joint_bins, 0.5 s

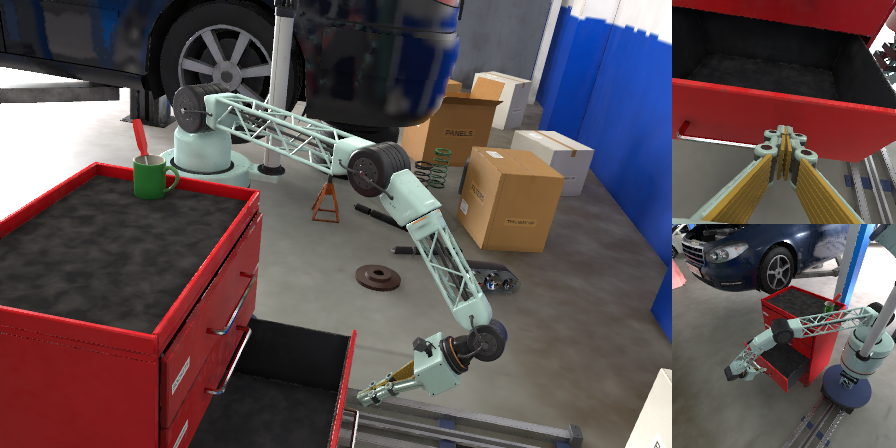R joints -57 84 50 -22 88 -22, 576 612 186, -2 -72 -69, -100 3 0, 0. Torso joints 87. Camera 1754 537 1189, -91 -5 -42, -11 99 13

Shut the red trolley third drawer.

131 119 153 125 112 132 0 128
